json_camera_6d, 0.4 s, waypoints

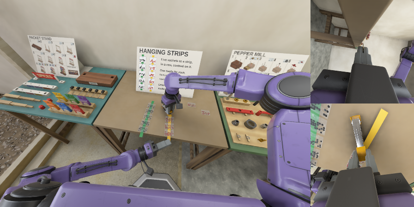R 87 44 619, 3 69 72, 89 -35 30, 20. L 67 205 540, 92 -29 24, 0 -65 -76, 2. Base. Camera 1306, 0 -64 -76
{"right": {"position": [0.087, 0.044, 0.619], "rotation": [-0.464, -0.632, 0.621, 0.885, -0.354, 0.302], "gripper": 0.020}, "left": {"position": [0.067, 0.205, 0.540], "rotation": [-0.382, -0.702, 0.601, -0.005, -0.649, -0.761], "gripper": 0.002}, "base": [0.000, 0.000, 0.000]}

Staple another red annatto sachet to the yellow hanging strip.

{"right": {"position": [0.092, 0.013, 0.645], "rotation": [-0.464, -0.634, 0.619, 0.885, -0.354, 0.301], "gripper": 0.000}, "left": {"position": [0.067, 0.205, 0.540], "rotation": [-0.382, -0.701, 0.602, -0.007, -0.650, -0.760], "gripper": 0.000}, "base": [0.000, 0.000, 0.000]}
